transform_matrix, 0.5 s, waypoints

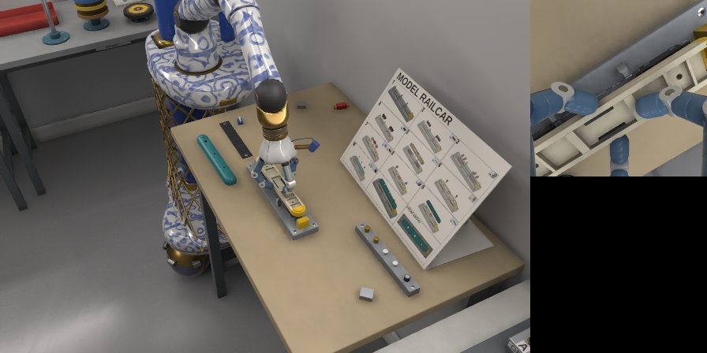R 693 10 54, 21 0 -98, 50 -86 10, 37, tips 0 -28 133, 21 12 131, -24 15 133. Base. Camera 1553 -383 950, -69 28 -67, 40 91 -3
matrix: 0.840 0.502 0.206 0.693 0.512 -0.859 0.002 0.010 0.178 0.104 -0.979 0.054; gripper: 0.037; thumb: 0.000 -0.028 0.133; index: 0.021 0.012 0.131; middle: -0.024 0.015 0.133
base: 0.000 0.000 0.000

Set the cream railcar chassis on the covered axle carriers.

matrix: 0.839 0.498 0.220 0.693 0.509 -0.861 0.006 0.010 0.192 0.107 -0.976 0.046; gripper: 0.022; thumb: 0.000 -0.023 0.130; index: 0.020 0.012 0.130; middle: -0.020 0.009 0.130
